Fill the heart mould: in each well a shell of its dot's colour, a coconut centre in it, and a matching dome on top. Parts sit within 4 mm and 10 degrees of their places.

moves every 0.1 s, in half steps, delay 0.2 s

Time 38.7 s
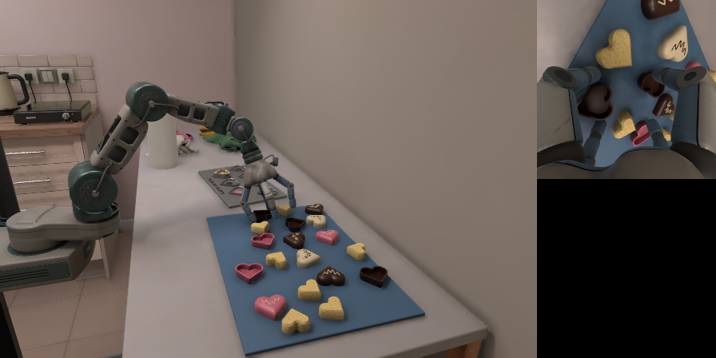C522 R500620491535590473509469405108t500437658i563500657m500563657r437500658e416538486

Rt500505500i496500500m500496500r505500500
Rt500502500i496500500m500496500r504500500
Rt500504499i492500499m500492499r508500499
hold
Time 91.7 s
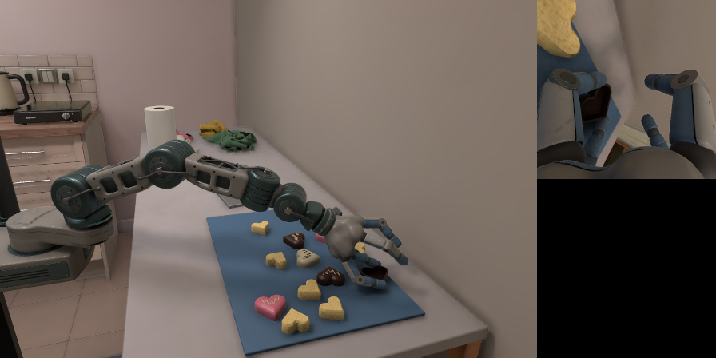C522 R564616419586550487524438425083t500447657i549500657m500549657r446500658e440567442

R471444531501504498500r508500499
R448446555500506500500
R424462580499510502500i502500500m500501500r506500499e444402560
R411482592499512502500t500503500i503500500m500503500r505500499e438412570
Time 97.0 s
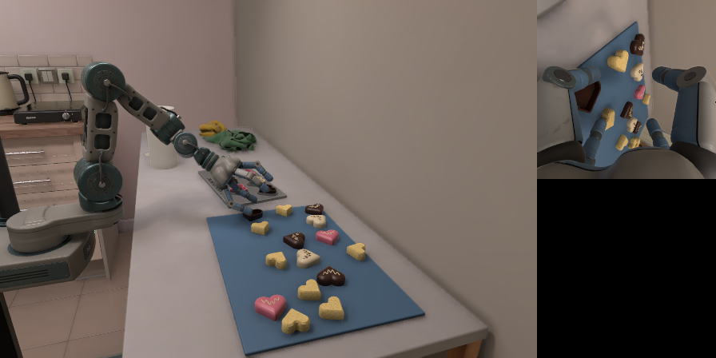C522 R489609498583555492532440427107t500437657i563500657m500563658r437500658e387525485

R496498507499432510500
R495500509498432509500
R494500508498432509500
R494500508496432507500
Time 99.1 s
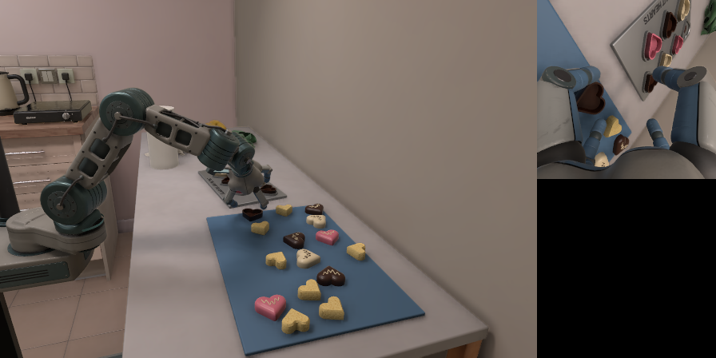C522 R483610505511571570577450539108t500436657i564500657m500563658r436500658e418538447

R504530501
R500520500
R500508500
hold
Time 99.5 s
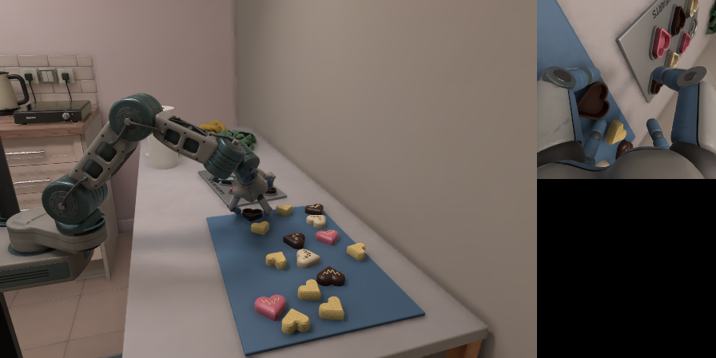C522 R486617507510571570577450540108t500436657i564500657m500563658r436500658e422541448

hold
Rt500502500i496500500m500497500r503500500
Rt500505500i493500500m500493500r507500500
Ri495500500m500496500r504500500
Rt500505500i495500500m500495500r504500500
Rt500501500i498500500m500499500r501500500
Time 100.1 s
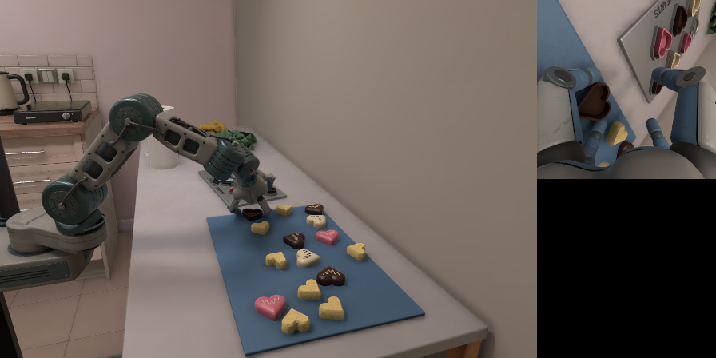C522 R486617507510571570577450540104t500438657i561500657m500561658r439500658e422541448

Rt500504499i493500499m500493499r507500499
Rt500505499i493500499m500493499r508500499
Ri493500499m500493499r508500499
Rt500505500i495500500m500494500r508500500
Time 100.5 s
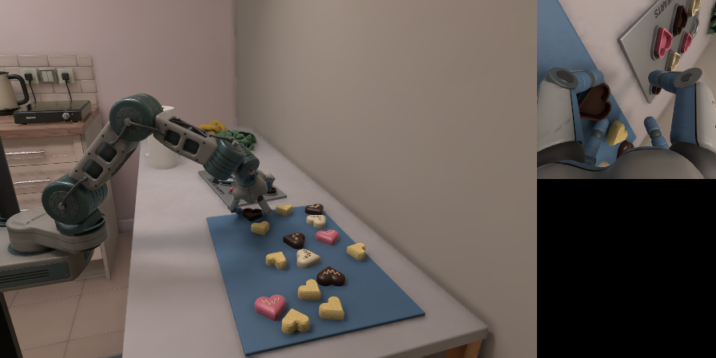C522 R486617507510571570577450540095t500442657i556500657m500557658r442500658e422541448

Rt500504500i498500500m500498500r506500500
Rt500503501i501500501m500500501r504500500
Rm500502500r503500499
Rt500502500i502500500m500503500
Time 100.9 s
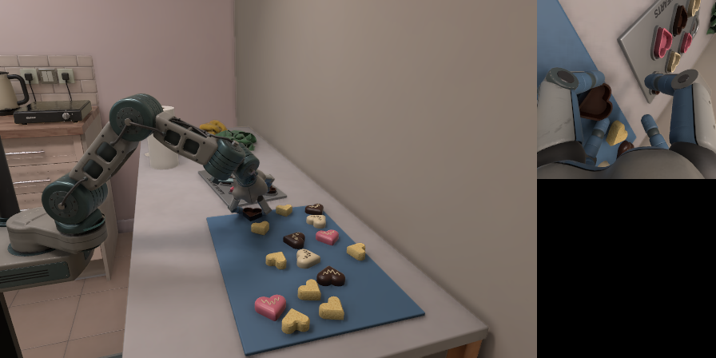C522 R486617507510571570577450540086t500444657i549500657m500549657r445500658e422541448

Ri502500500r503500500
Rm500502500r503500500
Rt500503500i499500500m500499500r505500500
Rt500504500i496500500m500496500r508500500
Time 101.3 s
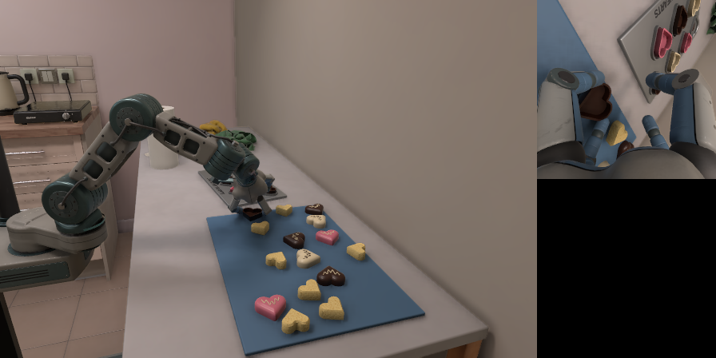C522 R486617507510571570577450540089t500444657i551500657m500552657r444500657e422541448

R500496500t500505500
R500478503
R498456512499502502500r507500499
R494444545500512500500
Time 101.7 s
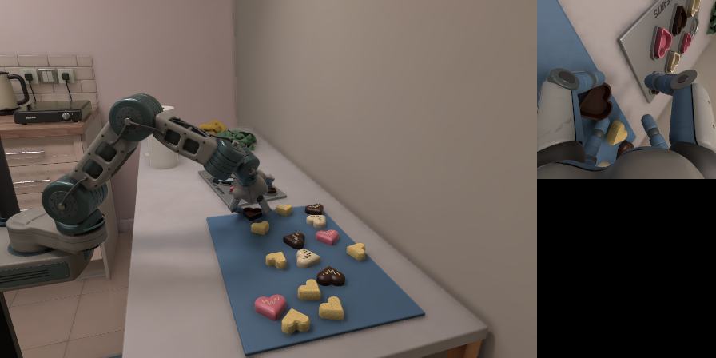C522 R486617507510571570577450540085t500445658i549500657m500549657r445500658e422541448

R490448583500522500500t500503500i501500500m500501500r505500500
R485464616500532500500t500502500i503500500m500502500r504500500
R484484630500536500500m500503500r503500500e441464573
R483496635498540499500i502500500m500502500r505500499e445472577
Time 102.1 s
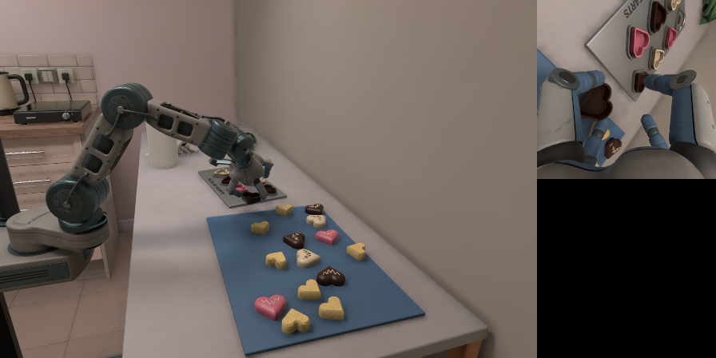C522 R485606518517571568581450531085t500445658i548500657m500549657r444500658e416536454

R483498635498540499500t500504499i498500500m500498500r507500499
R481500636498540499500t500505499r508500499
R483502638498540499500
R483500638500540497500
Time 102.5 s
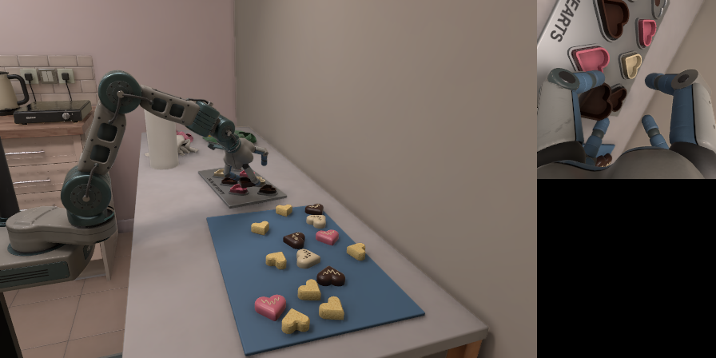C522 R482605546535571561587451508086t500445657i550500657m500550657r445500658e405530470

R480500638500542497500t500503500r506500500
R480500638498542499500i501500500m500502500r505500500
R480502638500540500500t500502500i502500500m500503500r504500500
R484506628501538498500t500502500i503500500
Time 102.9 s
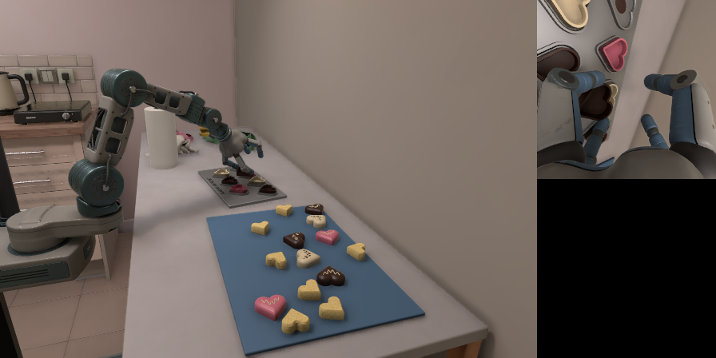C522 R478605574551571548585450483085t500445657i548500657m500548657r444500658e399530492

R485512613500534497500t500503500i501500500m500500499r506500499
R487522581498526499500t500504500i498500500m500498500r508500499
R491530548498516499500m500497500
R500522518t500505499
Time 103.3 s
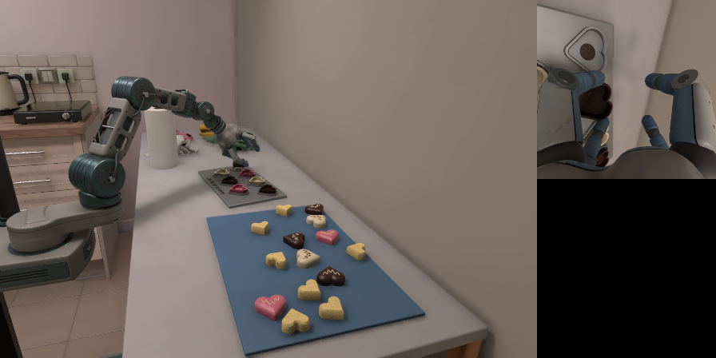C522 R475607599561571534579451463087t500444658i550500657m500550657r444500658e396537519

R500510506501502498500
R500502500
Rt500503500i501500500m500502500r505500500
Rt500502500i502500500m500503500r504500500
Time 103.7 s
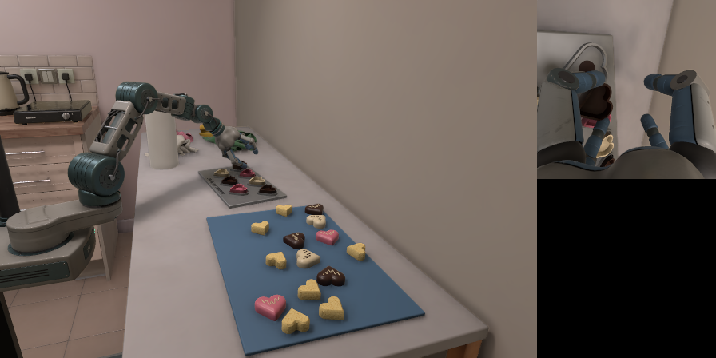C522 R475610603563571531576450459084t500445657i548500657m500548657r445500658e395542528

Ri503500500m500504500r503500500
R500500503t500503500i501500500m500501500r506500499
R498502514t500504500i498500500m500498500r507500499
R497504529r508500499
R494506542498502499500t500505500
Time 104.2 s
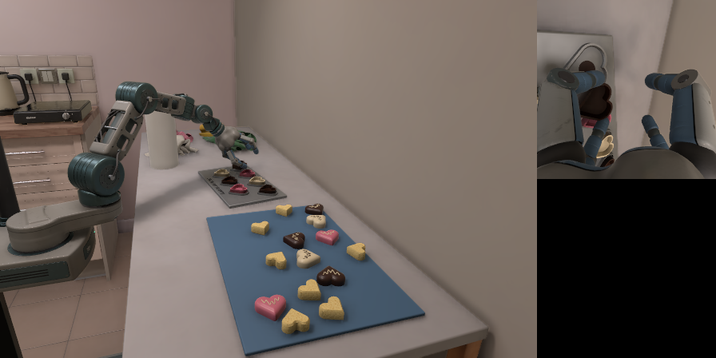C522 R475610603563571531576450459087t500444657i550500657m500550657r444500658e395542528

R495510546
R495516540r506500500
R498520527t500503500i501500500m500501500r505500500
R500520513i502500500m500502500r504500500
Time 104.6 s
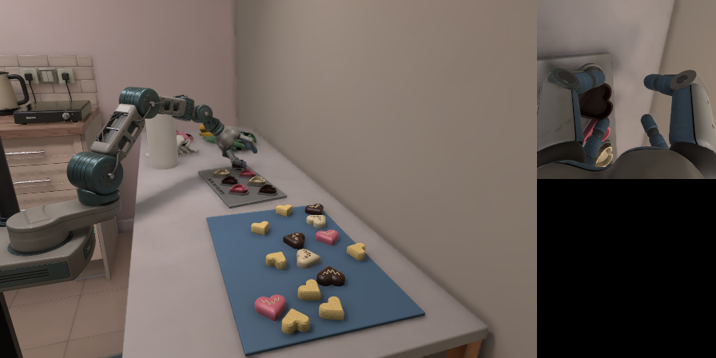C522 R474612612564571530576450459085t500445658i548500657m500548657r445500658e394546535

R498516506t500502499i503500500m500503500r504500499
R499508502
Rt500504500i499500500m500499500r507500499
Rt500504500i497500500m500497500
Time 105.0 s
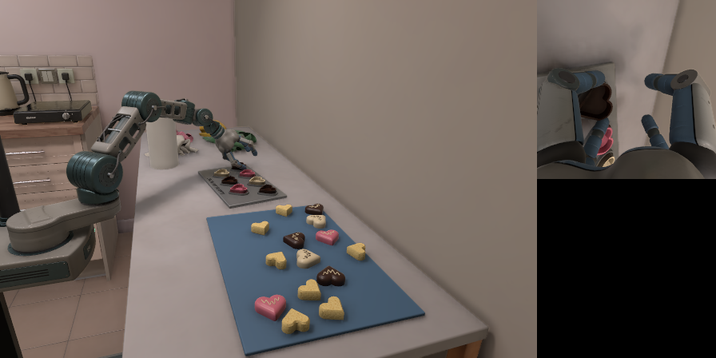C522 R473616615564571530576449458086t500445657i550500657m500550657r444500658e394550539

Rr508500500
hold
Ri500500499m500500499r507500500
Rt500503500i502500500m500502500r505500500
R501502498t500502500i503500500m500503500r504500499
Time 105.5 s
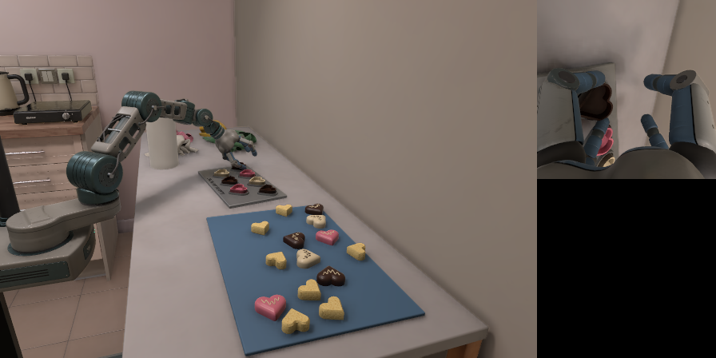C522 R474616615564571530576450458084t500445657i548500657m500548657r445500658e394550539

hold
Rt500503500i501500500m500500501r506500499
Rt500504500i498500500m500498500r507500500
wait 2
Rt500502500i499500500r504500500
Rt500500499i501500500m500501500r500500499
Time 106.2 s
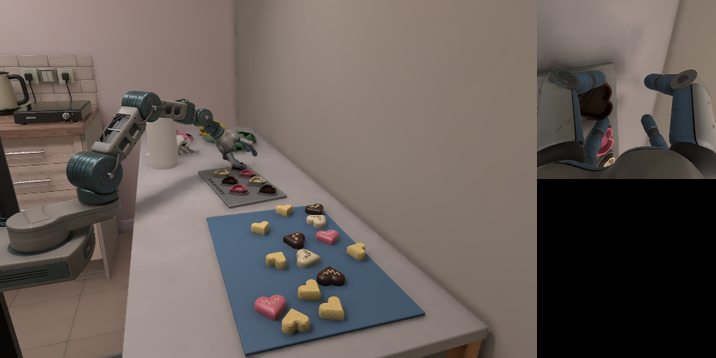C522 R474616615564571530576450458085t500445658i548500657m500549657r445500658e394550539

R502500501t500498500i504500500m500503501r497500500
R502498501t500495500i506500500m500506500r496500500
Rt500490500i513500500m500513500r492500500
R500496500t500489500i512500500m500512500r492500500
Rt500496500r497500500
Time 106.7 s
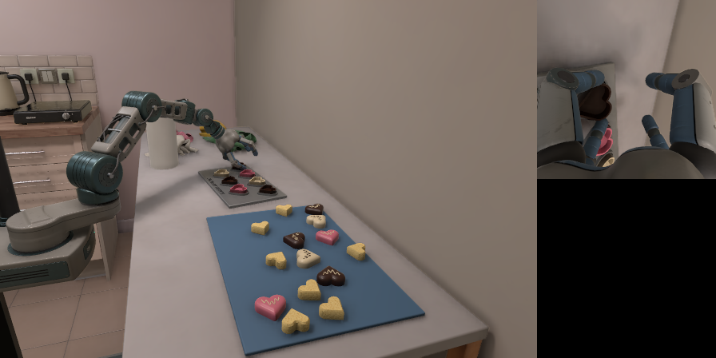C522 R474616615564571530576450458091t500442657i552500657m500552657r441500658e394550539

Rt500501500
Rr502500500
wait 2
R501478493500498503500
R503460481499494504500
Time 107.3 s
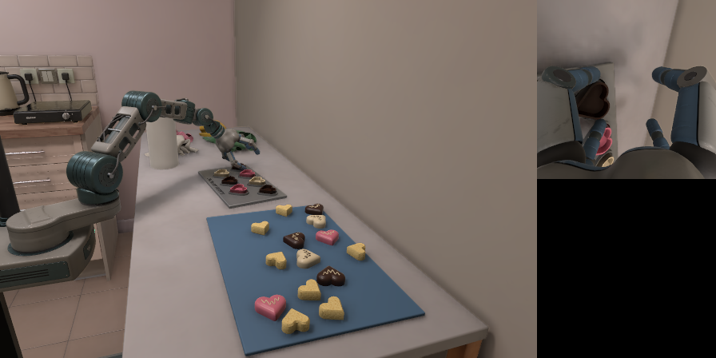C522 R474615615564571530576450458107t500437657i563500657m500562657r436500658e394550539

R510458445496484507500
R515470408492472512500t500506500i493500500m500494500r505500500
R523482378489464517500t500512500i487500500m500488500r511500500
R522492366487460518500t500512500m500488500r512500500
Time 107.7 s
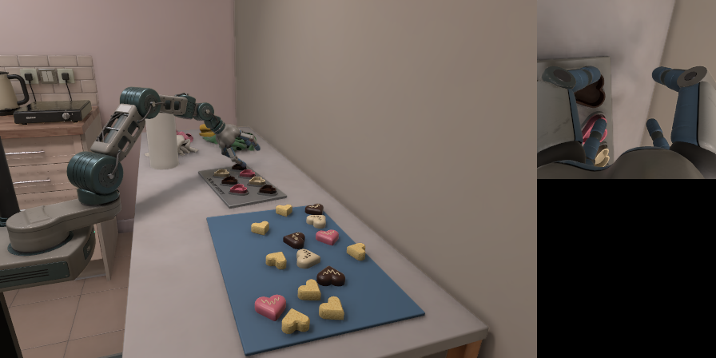C522 R474610612561572532578451461107t500437657i563500657m500563657r437500658e395545533

R520498365486458520500t500512500i488500500m500488500r512500500
R520500365484458518500t500512500i488500500m500488500r512500500
R521498363483456517500t500512500i488500500m500488500r512500500
R521498363481456516500t500512500i488500500m500488500r513500500
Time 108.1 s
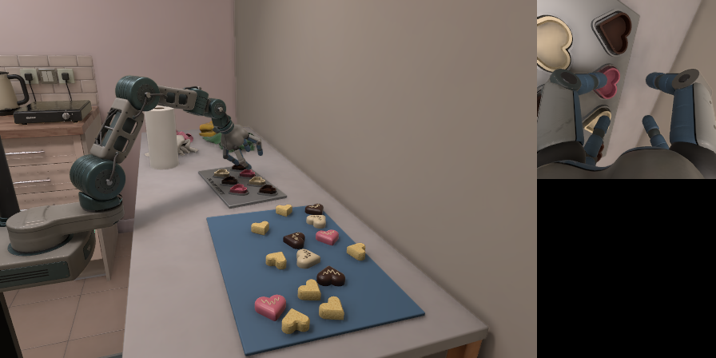C522 R478607584542582540590458490082t500450657i550500657m500551658r448500658e403535508

R521498363481458513500t500502499i497500499m500497499r504500499
R521500363481458513500t500504499i493500498m500493498r507500498
R520500365480456512500t500501500i499500500m500498500r503500500
R523500365478456510500t500505499i494500499m500493499r507500498
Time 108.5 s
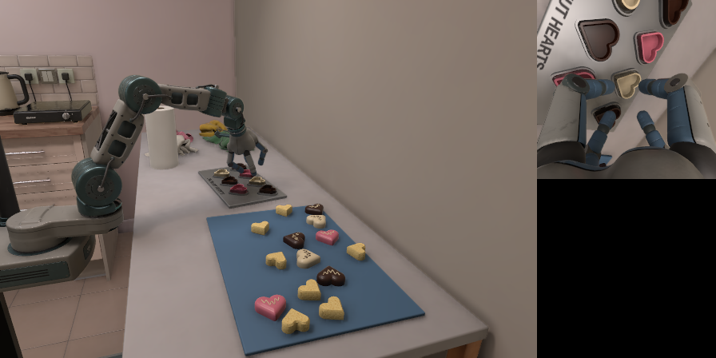C522 R481607557522590538592468523056t500463657i537500657m500538657r462500658e410534491

R522500366478458508500r505500499
R520500365478458505500t500499500i501500500m500500501r501500500
R517500365477458502500t500502500i497500499m500497499r504500499
R517502365476458501500t500499501i501500501m500500501r499500501e537524447
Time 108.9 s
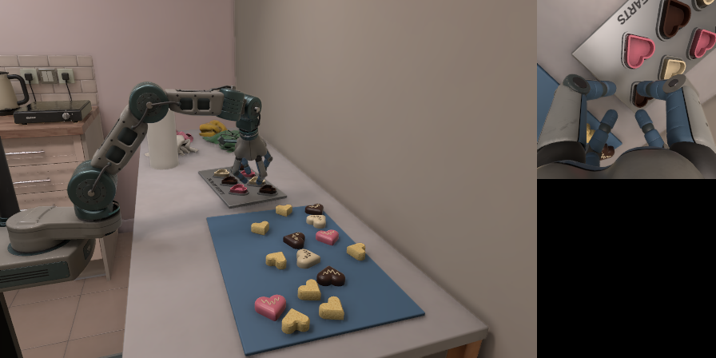C522 R485607529506596529582479553047t500467656i533500656m500533656r467500656e419538479

R517502365476458501500t500502500i496500500m500496499r503500500
R519506366477458499500t500498501i503500501m500502501r497500501
R516514380480462496500t500499501i502500501m500503501
R511526397483466496500r497500501
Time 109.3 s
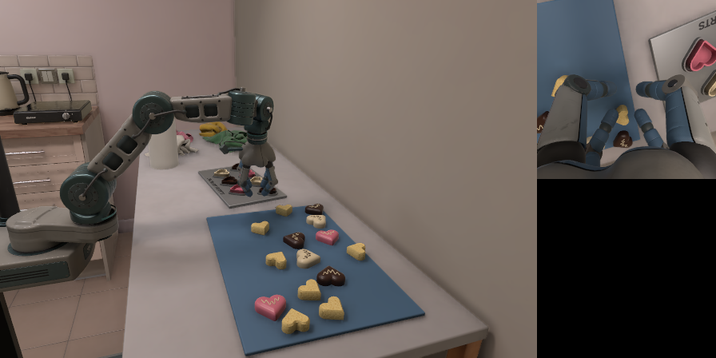C522 R489607501499599513562490578046t500466657i532500656m500531657r468500656e426543468

R505536429488476498500
R503538463493488499500
R500524487
hold
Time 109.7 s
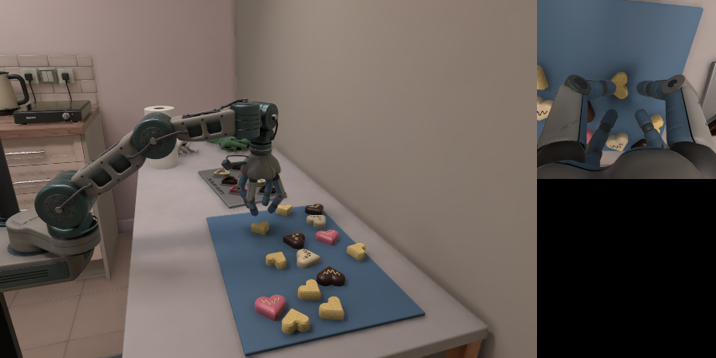C522 R491610480499600502543499590049t500465658i534500657m500534657r466500657e430554453

R500500500500500500500
hold
hold
R500510500
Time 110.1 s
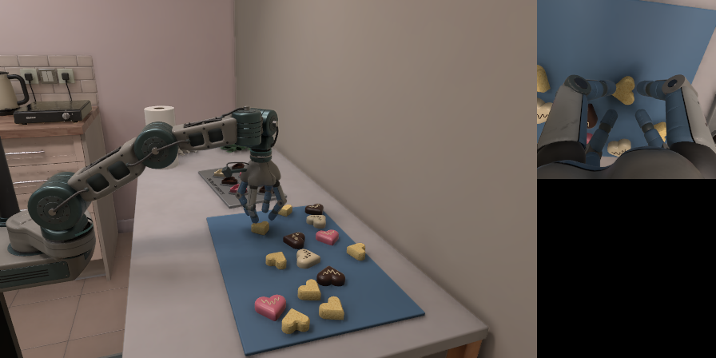C522 R491614477500600500540501592050t500465658i534500657m500534657r466500657e431558452

R500520503501500498500
R502528501
R500530500
R500528500
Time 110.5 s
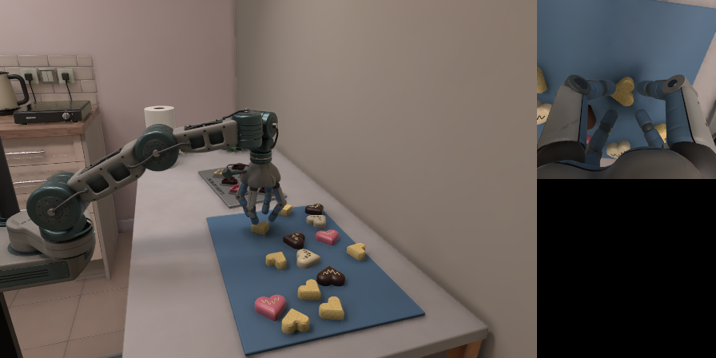C522 R491616477500600500539501592050t500465658i534500657m500534657r466500657e431560451

R500522500t500505500i495500500m500495500r506500500
R500512500i490500500r510500500
R500506500t500505500i496500500m500495500r505500500
Rm500495500
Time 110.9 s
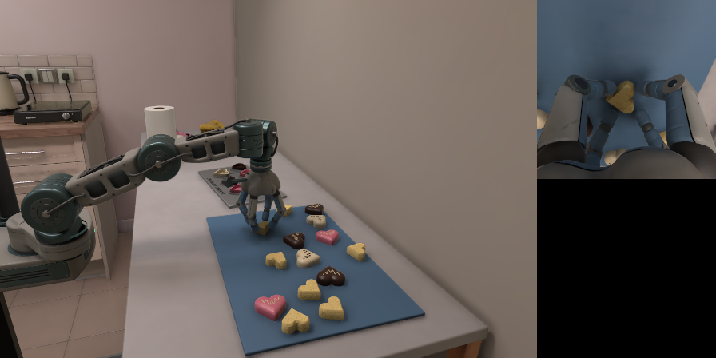C522 R491622477500600500539500592048t500467658i533500657m500533658r467500657e432566450

Rt500503499i497500499m500497499r504500499
Rt500505498i493500497m500494497r508500497
hold
Rt500503499i496500499m500496499r505500498
R499490502m500497499
R499468502500502500500
R494452519500514500500
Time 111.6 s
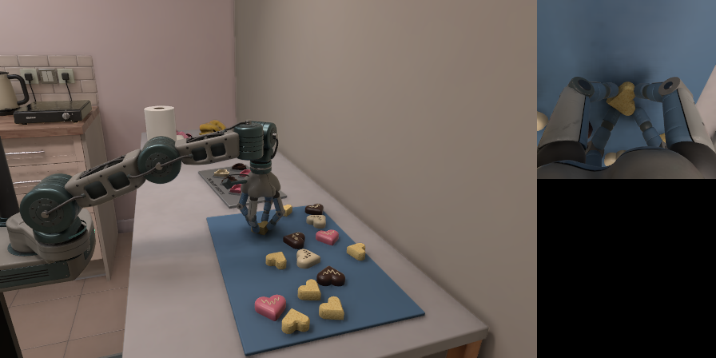C522 R491623477500600500539500592040t500470658i528500657m500529657r471500658e432567450

R487448549499532502500
R479460577499550502500
R475476594500562500500
R473490600498568499500t500504498i495500498m500496498r506500497
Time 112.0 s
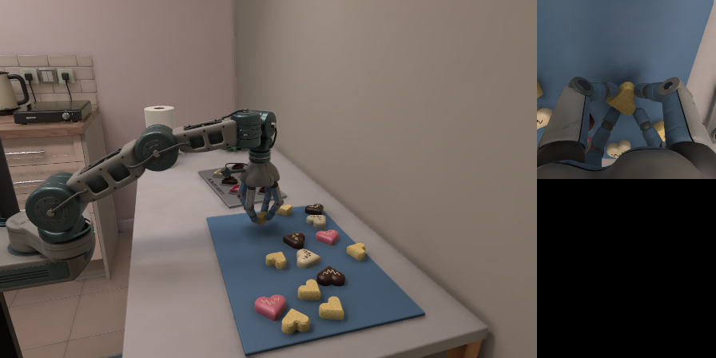C522 R490615482500600500549500587040t500470658i529500657m500529657r471500658e430558454

R470496603498570499500i494500498m500495498r507500497
R470500606500570500500
R472500605501572498500
R472500605501572498500r506500498
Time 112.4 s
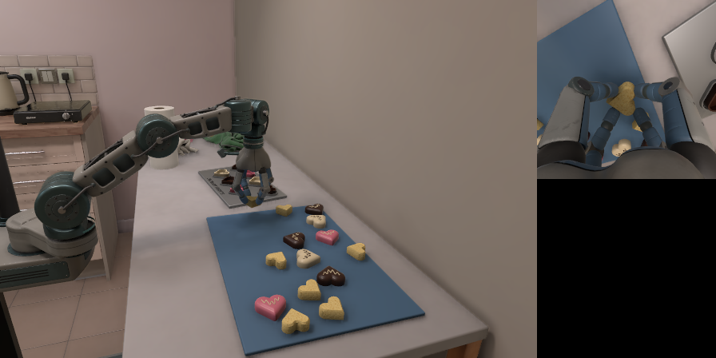C522 R485612502500600499584501555040t500470657i528500657m500529657r471500657e426556466

R472500605501570498500
R471500599500566500500
R475504589500560500500e488520566
R482510571501548498500e488512558
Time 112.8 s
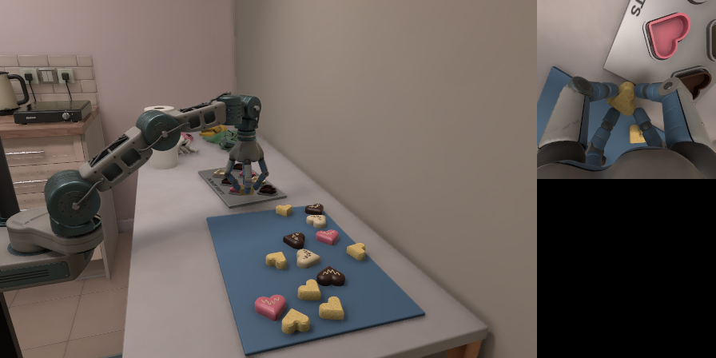C522 R479612524500600500600500506040t500470657i528500657m500529657r471500657e423555480

R486520548501532498500e490504539
R493520523500518500500
R499512507500508500500
hold
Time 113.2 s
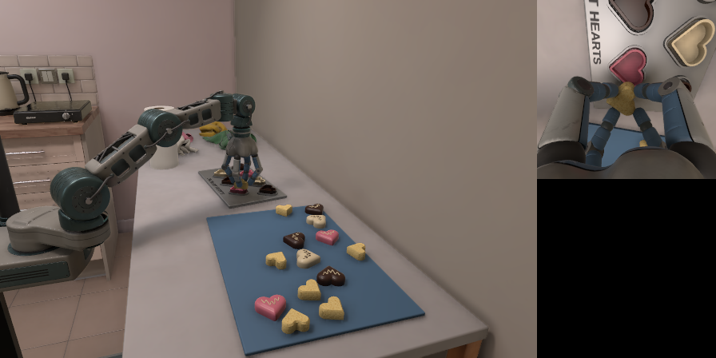C522 R475613539500600500596500473040t500470657i528500657m500529657r471500657e421557492

hold
hold
R497502510
R492502522
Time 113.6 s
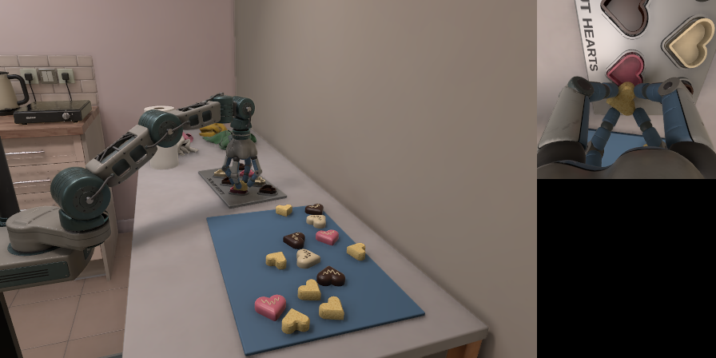C522 R474615540500600500594500467040t500470657i528500657m500529657r471500657e421557492

R491504529e499516526
R492504528500502500500
R492504525
R493504520
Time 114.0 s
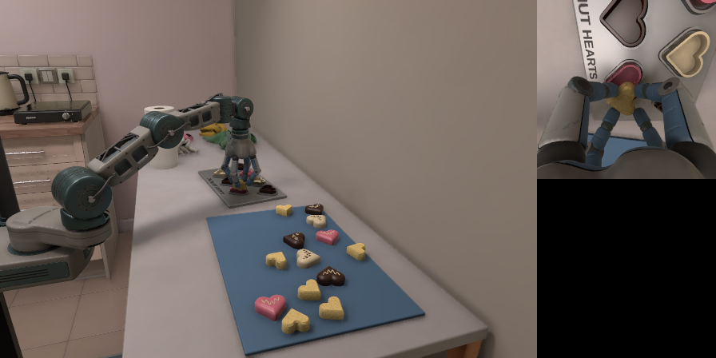C522 R473616545500600500594500467040t500470657i528500657m500529657r471500657e421559495

R496508515
R499512507
R502514501
R500514500
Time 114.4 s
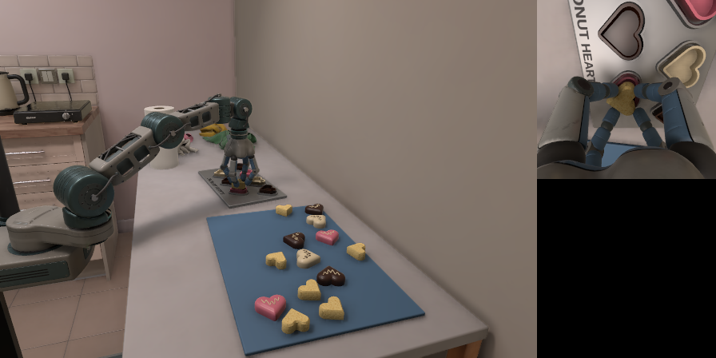C522 R472618549500600500594500466040t500470657i528500657m500529657r471500657e420560499

hold
hold
hold
R498502499t500502499i497500499m500498499r503500499
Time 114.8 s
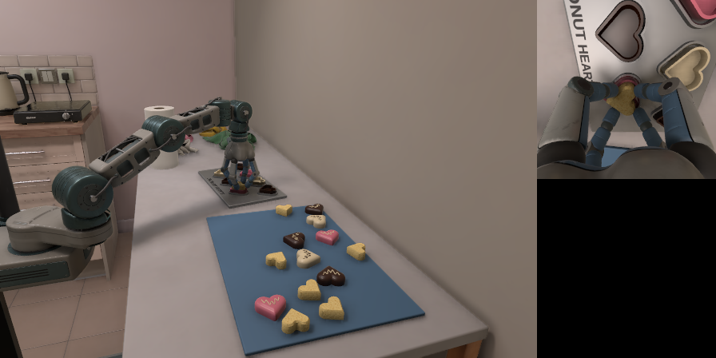C522 R472620549500600500594500466040t500470657i528500657m500529657r471500657e421563499

Rt500501500i501500500m500501500r501500500
R500502500t500498500i502500500m500502500r498500500
Rt500496500i504500500m500504500r496500500
Rm500503500
Rt500498500i503500500r497500500
